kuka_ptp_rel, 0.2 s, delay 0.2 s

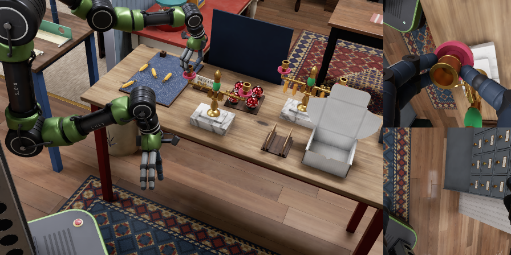R joints 21 -13 128 0 -103 100, 343 -413 287, -17 -61 -77, -51 -62 60, 126, tips 0 -75 146, 12 74 147, -12 74 147. L joints -6 44 45 -8 -67 -154, 714 145 246, -27 -11 -96, 92 28 -29, 25, tips 0 23 145, 12 -19 146, -12 -19 146. Torso joints 800. Base. Camera 53 -1187 1221, 35 67 -66, 91 -42 5

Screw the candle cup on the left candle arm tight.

L: PTP_REL {A1 0.20, A2 -0.26, A3 0.55, A4 -2.32, A5 -9.53, A6 23.90}
L: GRIP(40.3)
L: SET_thumb({thumb_x 0.0, thumb_y 3.8, thumb_z 0.1})
L: SET_index({index_x 0.0, index_y -3.8, index_z 0.0})
L: SET_middle({middle_x 0.0, middle_y -5.9, middle_z 0.1})
